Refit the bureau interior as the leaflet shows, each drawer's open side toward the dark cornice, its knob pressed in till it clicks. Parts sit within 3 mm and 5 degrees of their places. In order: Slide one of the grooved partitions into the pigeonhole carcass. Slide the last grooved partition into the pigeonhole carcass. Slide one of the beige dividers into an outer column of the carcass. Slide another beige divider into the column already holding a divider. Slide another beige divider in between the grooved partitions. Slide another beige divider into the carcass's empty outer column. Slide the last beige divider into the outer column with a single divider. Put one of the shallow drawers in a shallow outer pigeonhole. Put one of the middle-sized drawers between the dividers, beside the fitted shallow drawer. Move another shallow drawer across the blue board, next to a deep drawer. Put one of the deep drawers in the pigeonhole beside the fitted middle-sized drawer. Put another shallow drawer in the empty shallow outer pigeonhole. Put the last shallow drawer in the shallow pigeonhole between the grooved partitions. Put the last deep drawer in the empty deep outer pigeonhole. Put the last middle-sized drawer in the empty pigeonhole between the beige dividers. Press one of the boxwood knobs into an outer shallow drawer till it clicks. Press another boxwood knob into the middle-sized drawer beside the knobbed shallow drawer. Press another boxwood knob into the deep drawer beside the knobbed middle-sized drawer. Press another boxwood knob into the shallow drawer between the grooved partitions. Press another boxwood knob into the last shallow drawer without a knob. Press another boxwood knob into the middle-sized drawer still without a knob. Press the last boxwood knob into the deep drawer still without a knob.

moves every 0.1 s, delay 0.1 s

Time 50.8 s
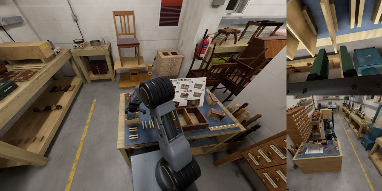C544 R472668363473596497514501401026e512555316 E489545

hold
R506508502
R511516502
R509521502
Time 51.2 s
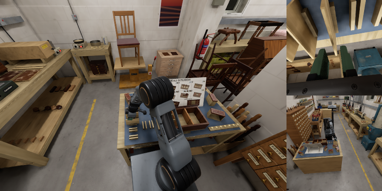C544 R473670364473596497514500401026e512555317 E489545

R504522501
R501518500
R501512500
R501506500
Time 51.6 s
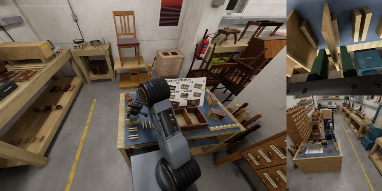C544 R475679364473596497514500401026e511560322 E489545

hold
hold
R500500500500500500474
hold
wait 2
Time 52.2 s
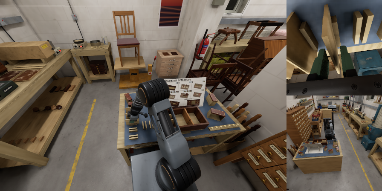C544 R475680364473596497514501401026e510561323 E489545

hold
hold
hold
hold
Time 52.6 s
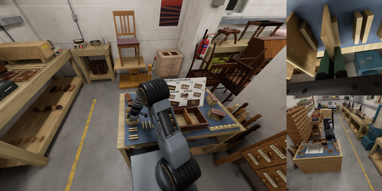C544 R475680364473596497514501401005e510561323 E489545

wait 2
R500485500
R501470499
R509459499
R519458499
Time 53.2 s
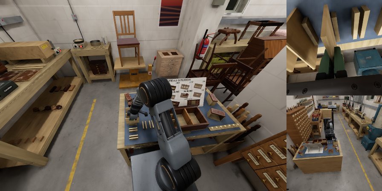C544 R475673364472596497514501401005e512557319 E489545

R532463499
R541472498
R547480498
R550486498
